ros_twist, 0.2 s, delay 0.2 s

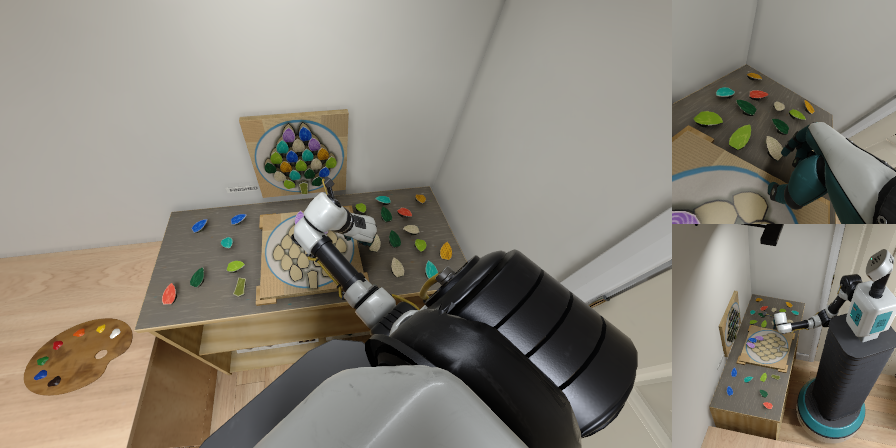R 365 -407 81, 16 -9 -98, -54 -84 -2, 27, tips 15 18 125, 15 76 126, 6 43 74, -9 40 66, -21 39 59. Base. Head -40 52. Camera 48 -52 746, 47 -39 -79, -64 -77 0

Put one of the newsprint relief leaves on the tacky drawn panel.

twist: {linear: {x: -0.224, y: -0.073, z: -0.060}, angular: {x: -0.21, y: -0.27, z: -0.32}}
gripper: {position: 0.027}
thumb: {thumb_x: 0.000, thumb_y: 0.000, thumb_z: 0.000}
index: {index_x: 0.000, index_y: 0.000, index_z: 0.000}
middle: {middle_x: 0.000, middle_y: 0.000, middle_z: 0.000}
ring: {ring_x: 0.000, ring_y: 0.000, ring_z: 0.000}
little: {little_x: 0.000, little_y: 0.000, little_z: 0.000}
cmd_vel: {linear: {x: 0.000, y: 0.000}, angular: {z: 0.00}}
head: {pan: 0.00, tilt: 0.00}
